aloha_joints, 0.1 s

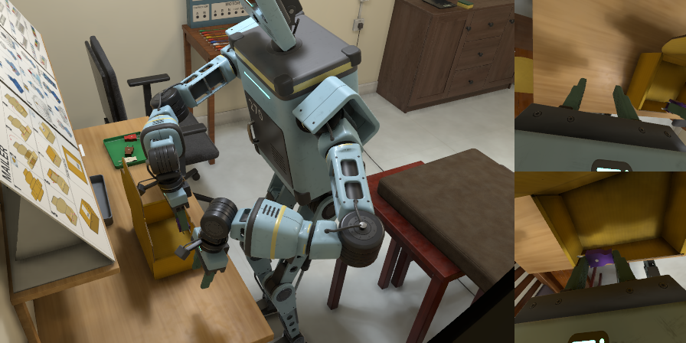R joints 83 -7 -78 72 75 -91 76, 411 133 935, -14 13 -98, 0 -99 -13, 44. L joints 63 70 -57 116 -106 77 -137, 429 345 943, 18 -14 -97, 1 -99 14, 50. Torso joints 489. Base. Camera 685 1110 1883, -37 -71 -61, -90 43 5
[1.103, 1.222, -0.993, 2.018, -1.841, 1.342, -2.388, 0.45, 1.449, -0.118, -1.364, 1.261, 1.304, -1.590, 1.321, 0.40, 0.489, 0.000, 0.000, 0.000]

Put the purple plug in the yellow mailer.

[1.103, 1.221, -0.993, 2.018, -1.842, 1.343, -2.388, 0.45, 1.450, -0.112, -1.363, 1.261, 1.307, -1.591, 1.307, 0.31, 0.489, 0.000, 0.000, 0.000]
